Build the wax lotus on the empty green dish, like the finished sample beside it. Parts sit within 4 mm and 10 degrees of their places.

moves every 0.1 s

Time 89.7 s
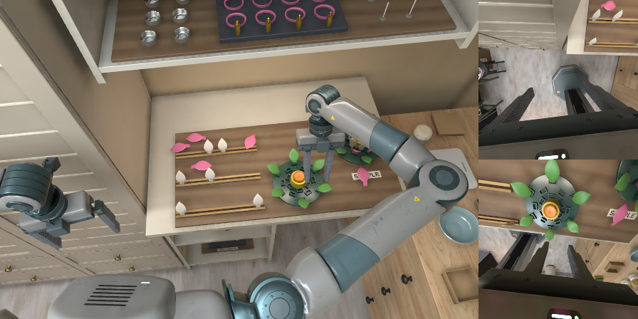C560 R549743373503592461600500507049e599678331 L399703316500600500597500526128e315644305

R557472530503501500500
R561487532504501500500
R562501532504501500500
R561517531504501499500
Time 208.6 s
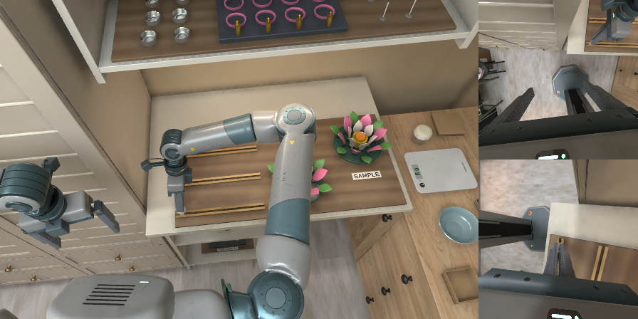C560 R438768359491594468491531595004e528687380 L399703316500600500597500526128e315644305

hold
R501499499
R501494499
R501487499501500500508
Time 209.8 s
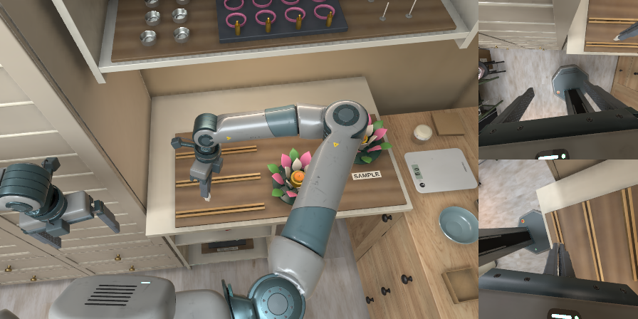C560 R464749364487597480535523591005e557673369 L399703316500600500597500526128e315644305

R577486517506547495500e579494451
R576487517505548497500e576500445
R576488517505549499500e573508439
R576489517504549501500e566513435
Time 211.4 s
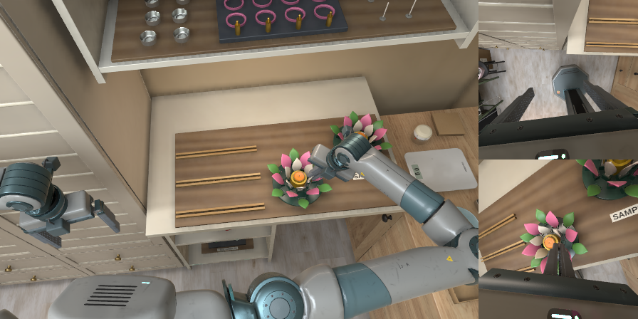C560 R547757382477594524586531460005e613691297 L399703316500600500597500526128e315644305

R500510498
hold
hold
hold
hold
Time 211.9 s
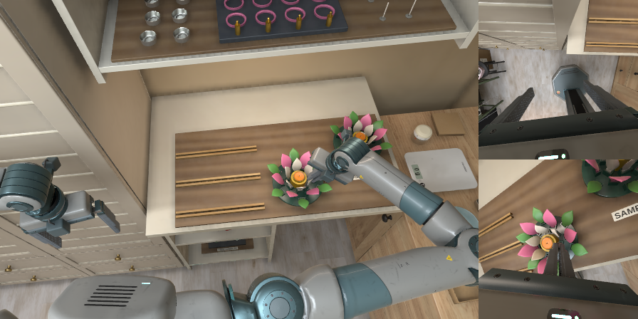C560 R547760382477594524586531460005e613692297 L399703316500600500597500526128e315644305

hold
hold
R498498499
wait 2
R499498498
hold
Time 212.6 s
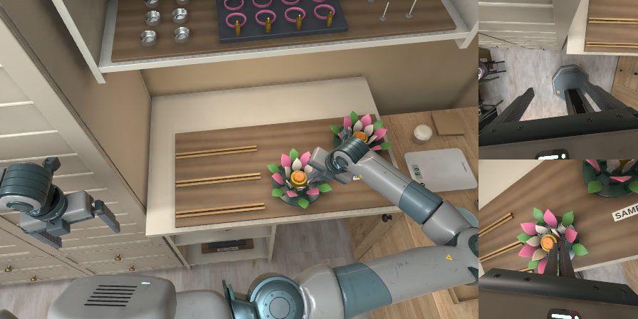C560 R546760382477594524586531460005e613691297 L399703316500600500597500526128e315644305

hold
hold
R500501499
R500502500
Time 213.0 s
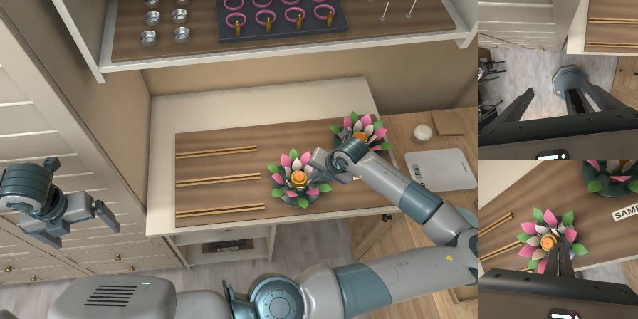C560 R546760382477594524586531460005e613691297 L399703316500600500597500526128e315644305

R500503500
R500503499
R499505499
R499508499
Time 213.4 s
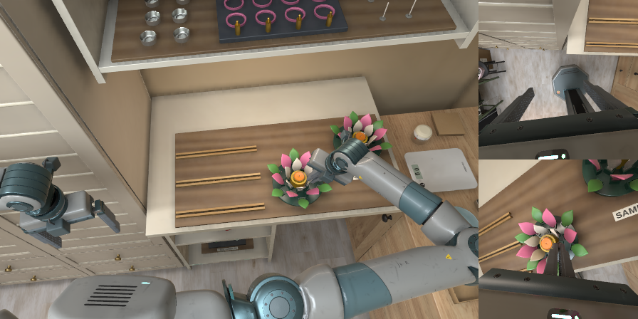C560 R547762382477594524586531460005e613691297 L399703316500600500597500526128e315644305

R499508499
R500507499
hold
hold
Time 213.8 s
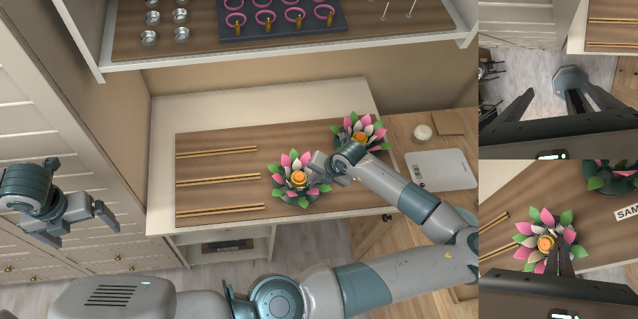C560 R547765382477594524586531460005e613691298 L399703316500600500597500526128e315644305

hold
hold
R499499499500500500512
hold
hold
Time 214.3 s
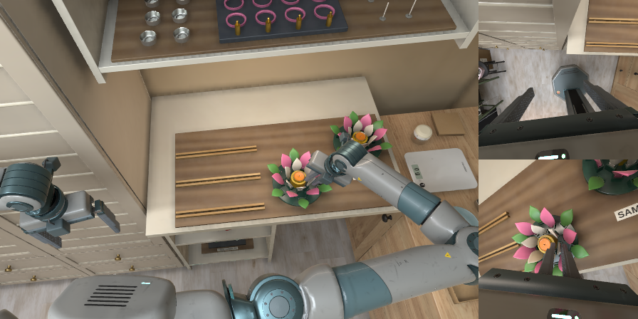C560 R547765382477594524586531460017e613691298 L399703316500600500597500526128e315644305

hold
R500496498
R502491496
R504483494
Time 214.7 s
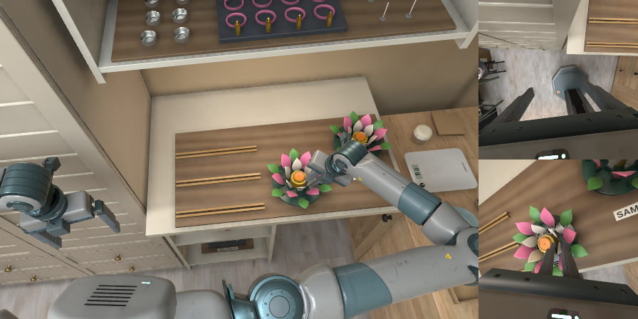C560 R547763381477594524586531460017e613691297 L399703316500600500597500526128e315644305

R506474493
R506474493
R503482494
hold
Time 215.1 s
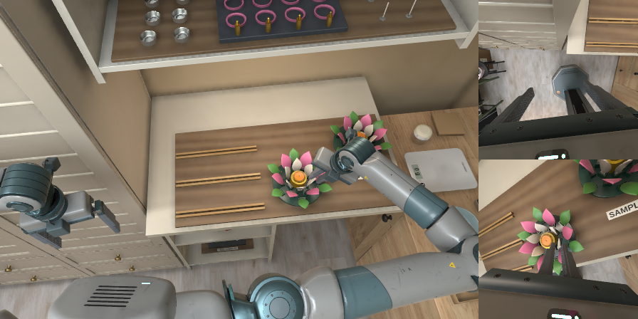C560 R549756379477594524586531460017e613692294 L399703316500600500597500526128e315644305

hold
hold
hold
R498484495500500500540
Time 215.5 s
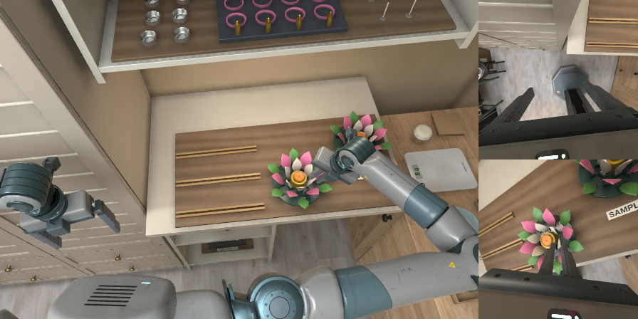C560 R549756379477594524586531460019e613692294 L399703316500600500597500526128e315644305

R492471491499500499540
R474466489497500497526
R454469488495500494500
R438474489493500493500
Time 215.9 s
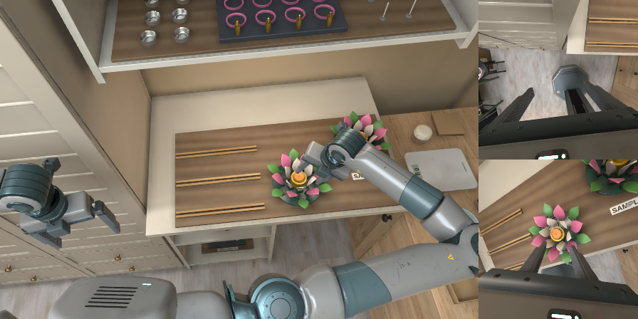C560 R539745376480596520587526459060e612689300 L399703316500600500597500526128e315644305

R433477489492500492500
R432479489492500492500e460464580
R432479488492500491500
R433478488492500491500
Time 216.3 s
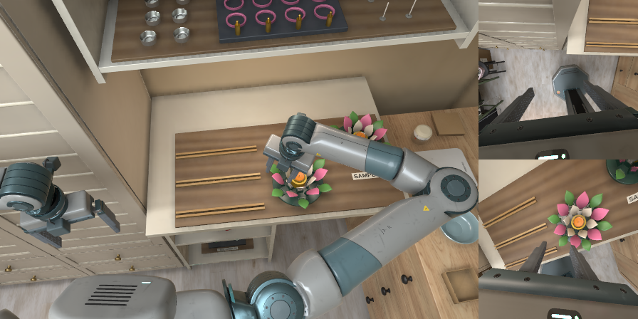C560 R516738374490599511589513457060e601678327 L399703316500600500597500526128e315644305

R433478488492500492500
R435481489493500493500
R440483490494500494500
R453486492495500496500e449475538
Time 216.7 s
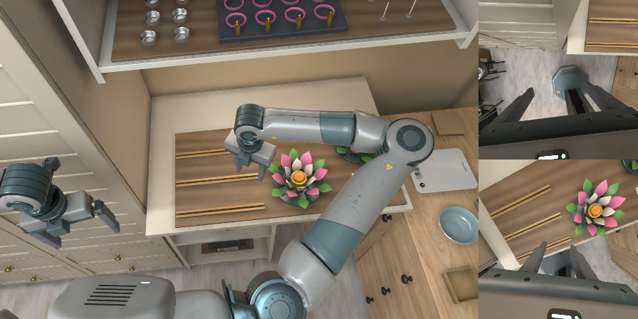C560 R494732372499600502590502456060e580665350 L399703316500600500597500526128e316644305

R468490494
R483494496
hold
hold
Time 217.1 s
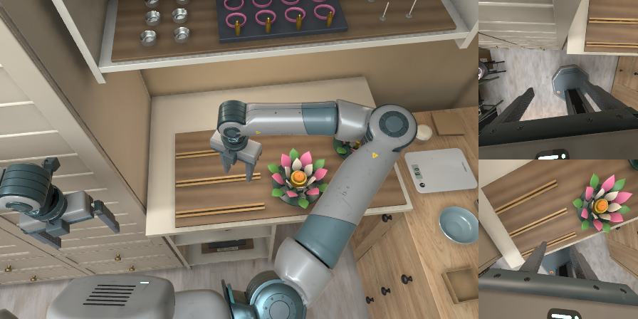C560 R488730371500600500590500456060e572661357 L399703316500600500597500526128e315644305

R500499499500500500500
hold
hold
hold
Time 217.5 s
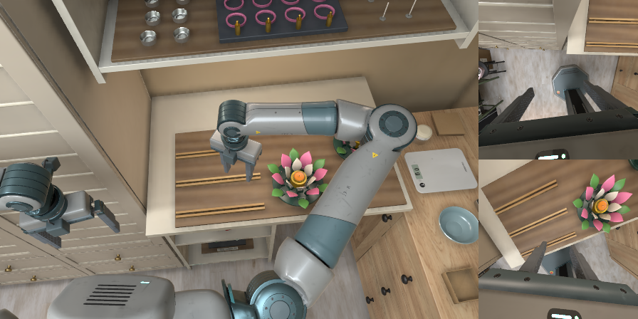C560 R488730371500600500590500456060e572661357 L399703316500600500597500526128e315644305

hold
hold
hold
hold
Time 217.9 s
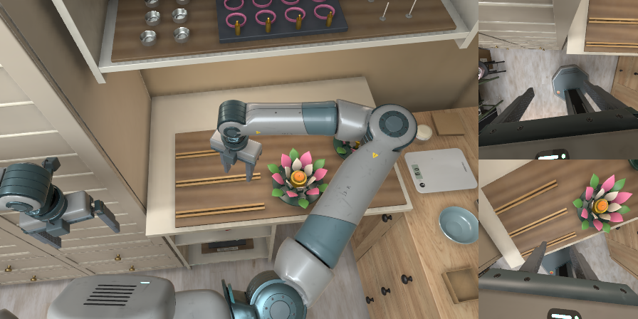C560 R488730371500600500590500456060e572661357 L399703316500600500597500526128e315644305

hold
hold
hold
hold
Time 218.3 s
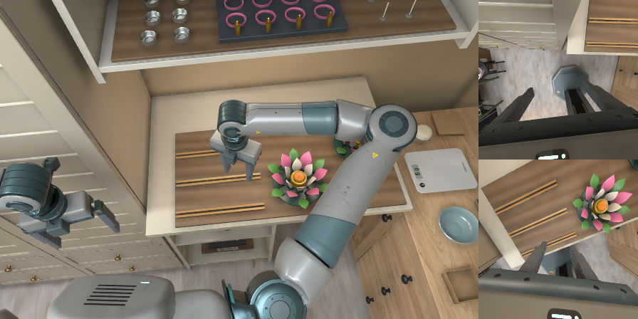C560 R488730371500600500590500456060e572661357 L399703316500600500597500526128e315644305

done
